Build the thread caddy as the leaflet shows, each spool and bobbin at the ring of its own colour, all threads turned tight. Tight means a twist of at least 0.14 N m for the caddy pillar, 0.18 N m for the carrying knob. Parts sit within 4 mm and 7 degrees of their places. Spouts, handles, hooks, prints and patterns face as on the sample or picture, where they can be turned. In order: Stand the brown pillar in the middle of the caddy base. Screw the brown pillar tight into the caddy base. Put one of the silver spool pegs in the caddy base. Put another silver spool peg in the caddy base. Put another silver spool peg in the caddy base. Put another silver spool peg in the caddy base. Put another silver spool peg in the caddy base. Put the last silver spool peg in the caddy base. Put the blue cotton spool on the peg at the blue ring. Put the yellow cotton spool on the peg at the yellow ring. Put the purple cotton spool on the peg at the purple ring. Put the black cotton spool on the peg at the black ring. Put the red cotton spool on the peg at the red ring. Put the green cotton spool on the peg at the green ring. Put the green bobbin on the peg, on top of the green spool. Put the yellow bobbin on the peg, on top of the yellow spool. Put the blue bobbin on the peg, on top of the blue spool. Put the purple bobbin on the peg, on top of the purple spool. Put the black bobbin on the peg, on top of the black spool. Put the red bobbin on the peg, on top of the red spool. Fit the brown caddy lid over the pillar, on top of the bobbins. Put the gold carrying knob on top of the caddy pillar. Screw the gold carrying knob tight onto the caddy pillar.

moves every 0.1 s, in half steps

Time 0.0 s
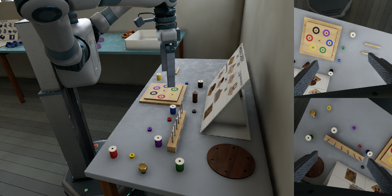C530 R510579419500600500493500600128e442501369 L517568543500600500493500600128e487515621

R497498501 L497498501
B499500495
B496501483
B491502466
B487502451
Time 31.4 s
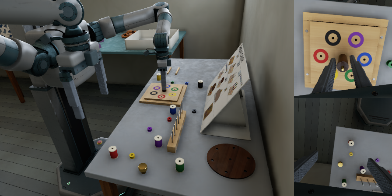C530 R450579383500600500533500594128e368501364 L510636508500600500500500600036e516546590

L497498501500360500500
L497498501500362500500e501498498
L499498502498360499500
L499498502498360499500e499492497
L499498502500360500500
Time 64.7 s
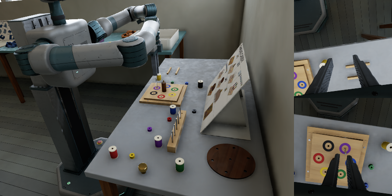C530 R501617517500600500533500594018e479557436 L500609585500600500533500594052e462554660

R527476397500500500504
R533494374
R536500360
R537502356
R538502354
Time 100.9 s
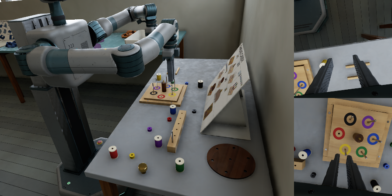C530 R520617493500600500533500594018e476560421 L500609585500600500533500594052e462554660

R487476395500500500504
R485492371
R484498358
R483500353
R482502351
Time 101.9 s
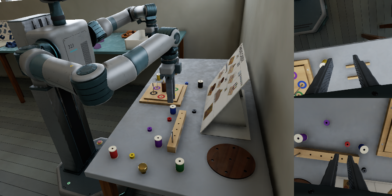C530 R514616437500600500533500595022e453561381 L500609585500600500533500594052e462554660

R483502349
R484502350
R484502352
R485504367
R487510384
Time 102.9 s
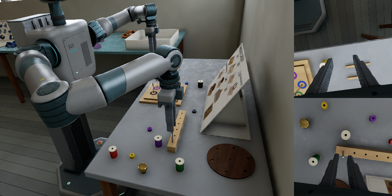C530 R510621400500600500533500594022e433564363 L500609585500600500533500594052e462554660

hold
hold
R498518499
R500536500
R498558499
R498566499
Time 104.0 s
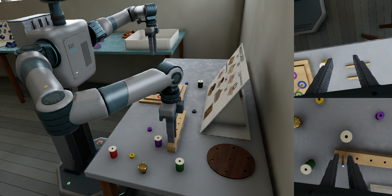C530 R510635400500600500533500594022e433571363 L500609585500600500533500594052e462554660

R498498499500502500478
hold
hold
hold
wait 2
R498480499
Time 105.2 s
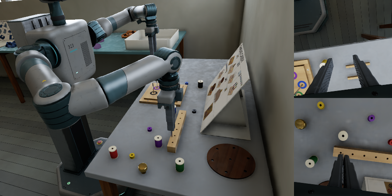C530 R510623403500600500534500594004e434566364 L500609585500600500533500594052e462554660

R493476595
R490492620
R489500636
R487500640
R487502642
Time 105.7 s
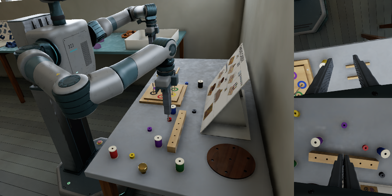C530 R509621425500600499534501594004e443564371 L500609585500600500533500594052e462554660

R487502640
R489502641
R489502641
R489500643
R487502642
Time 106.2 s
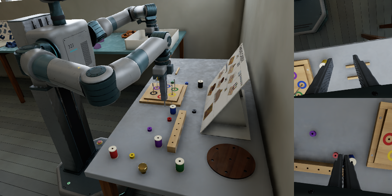C530 R507622456500600499534501594004e457565386 L500609585500600500533500594052e462554660

R487500642
R487502640
R490500639
R490502633
R491510612
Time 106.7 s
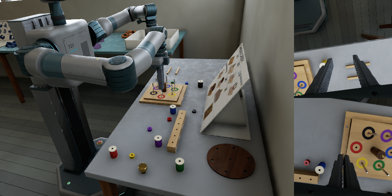C530 R506623482500600499534501594004e470565406 L500609585500600500533500594052e462554660

R490518586
R494530553
R495534526
R497528509
hold
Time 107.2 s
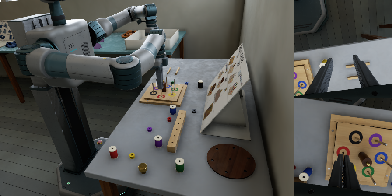C530 R505628493500600500534500594004e473568415 L500609585500600500533500594052e462554660

hold
hold
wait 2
R499506497
R497514497
R497522497
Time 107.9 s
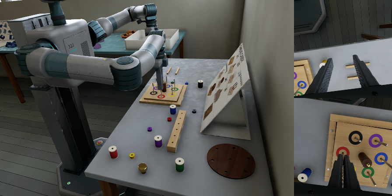C530 R505630494500600500534500594004e473569415 L500609585500600500533500594052e462554660

R497526497
R499528497
R499530497
R499534497
R499538497
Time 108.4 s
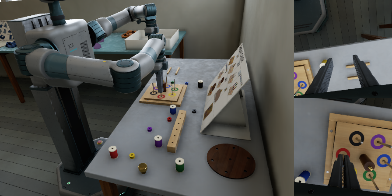C530 R505634493500600500533500594004e473572415 L499609585500600500533500594052e462554660

hold
R499524497
hold
hold
R499512497
R499502497500500500514
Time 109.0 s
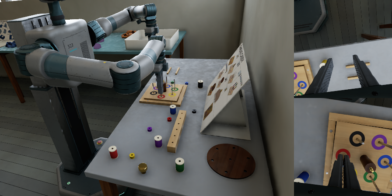C530 R505635493500600500533500594004e473573415 L500609585500600500533500594052e463554660

hold
R498498499
hold
R494490500
R496478499
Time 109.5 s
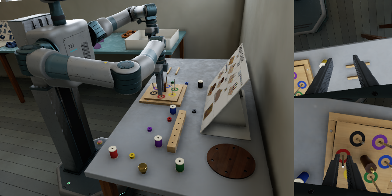C530 R505635493500600500533500594018e473573415 L500609585500600500533500594052e462554660

R498460499
R500432500
R499410497
R499408491
R502420482
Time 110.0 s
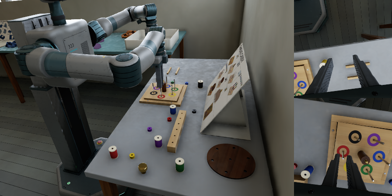C530 R505623493500600500533500594018e474565415 L500609585500600500533500594052e462554660

R510450461
R520478439500500500534
R530504413
R536520396
R538530384
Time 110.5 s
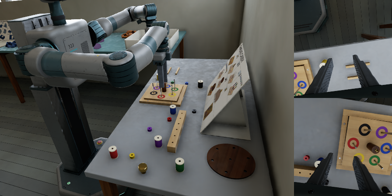C530 R509618481500600500533500594052e470562406 L500609585500600500533500594052e462554660

R539532382
R535534391500498500500
R531534409
R521536437
R511536464
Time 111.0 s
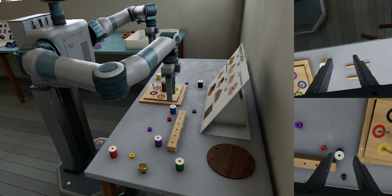C530 R516624462500600500533500595052e463566394 L500609585500600500533500594052e462554660

R504528484
hold
hold
hold
hold
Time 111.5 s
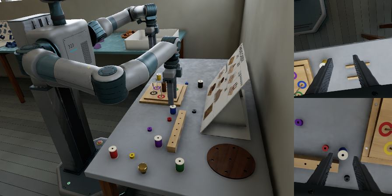C530 R517629459500600500532500595052e463568394 L500609585500600500533500594052e462554660

R496518499
R496538499
R496560499
R497568497
R496560499
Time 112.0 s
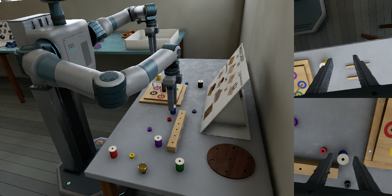C530 R517638459500600500533500595052e462573394 L500609585500600500533500594052e462554660

R496546499
R498526499
hold
R498502499
R498498499500500500474
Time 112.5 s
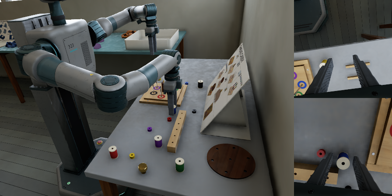C530 R517643459500600500532500595052e462576394 L500609585500600500533500594052e462554660

R496498499
hold
R498498499500500500495
hold
R498498499
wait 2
R498478499
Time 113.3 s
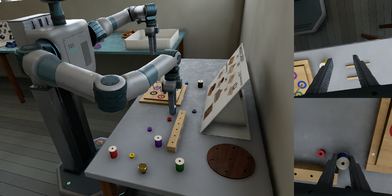C530 R517643459500600500533500595029e462576394 L500609585500600500533500594052e462554660

R498452499
R498416506
R496392516
R495388543
R495400573
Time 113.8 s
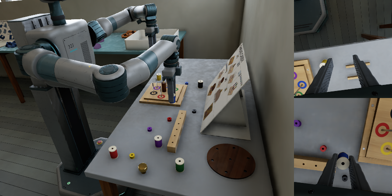C530 R517626462500600500533500595029e464568395 L500609585500600500533500594052e462554660

R493428606
R492452627
R491470641
R492478646
R491480648
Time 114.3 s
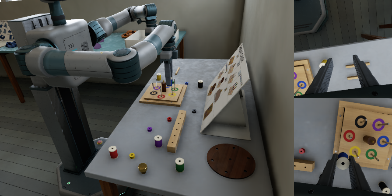C530 R516617489499600499533501595029e473561413 L500609585500600500533500594052e462554660

R493480648
R491480648
R491482641
R492492621
R494504593
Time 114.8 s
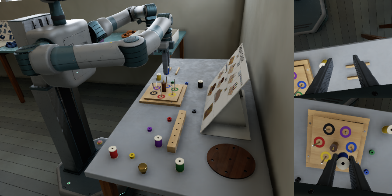C530 R515615517499600499533501595029e479558439 L500609585500600500533500594052e462554660

R495520560
R495530530
R498526512
hold
hold
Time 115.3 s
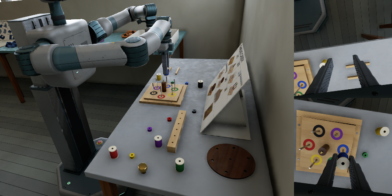C530 R515619523500600500533500595029e480560445 L500609585500600500533500594052e463554660

R496500499
hold
hold
R497506497
R496514499
R496522499
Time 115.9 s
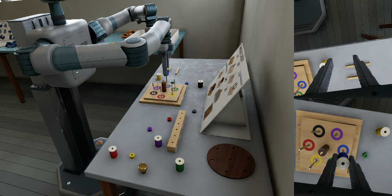C530 R515620523500600500533500595029e480561445 L500609585500600500533500594052e462554660

R496528499
R498542499
R498558499
R498568499
R498566499
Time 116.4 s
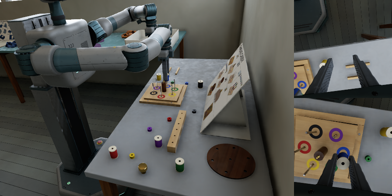C530 R515630523499600500533500595029e480566445 L500609585500600500533500594052e462554660

R498552499501500498500
R499536497501500498513
R498520499
hold
hold
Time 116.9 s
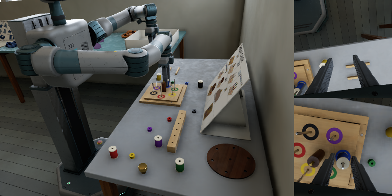C530 R515638523500600500533500595042e480571445 L500609585500600500533500594052e462554660

hold
hold
R496476499
R496452499 L497498497
R498416499 L501506485
R497392497 L503516469
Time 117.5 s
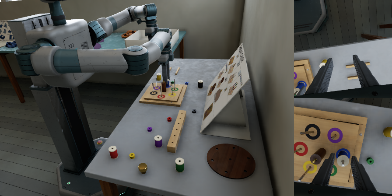C530 R515634523500600500533500595042e480568445 L500609584500600500533500594052e463554660

R497390486 L509530446
R492408469 L513544424
R488442438 L517554406
R484472409500500500510 L520560399500500500500e598470423
R480494380e485512390 L518560404e589472424
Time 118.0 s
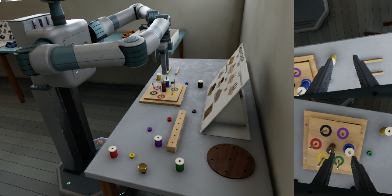C530 R514616515501600500533500595051e479558437 L503618570500600500533500594052e477549650

R476504361 L513558417e576484432
R474508354 L507552445
R473510352 L503544469
R473510352 L500528487
R473510352
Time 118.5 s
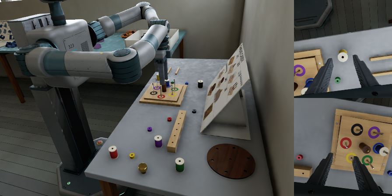C530 R509618487501600500532499595052e472561411 L505629559500600500533500594052e487547641

R476510351
R474510350
R474512350
R474512350
R476512351
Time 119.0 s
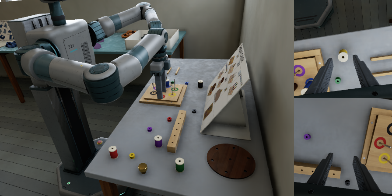C530 R504620457501600500532499595052e458564386 L505629559500600500533500594052e487548641

R476510351
R476510351
R474510350
R474510350
R475510353
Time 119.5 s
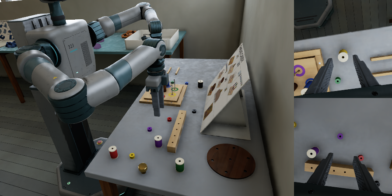C530 R500622427500600501532499595052e439566367 L505629559500600500533500594052e487548641

R476512366498502499500
R480516384
R484526420
R490532452
R496526477
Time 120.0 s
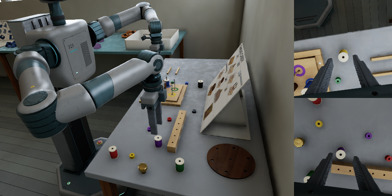C530 R496626406501600500533500594052e425568359 L505629559500600500533500594052e487548641

R497514490
hold
hold
hold
hold
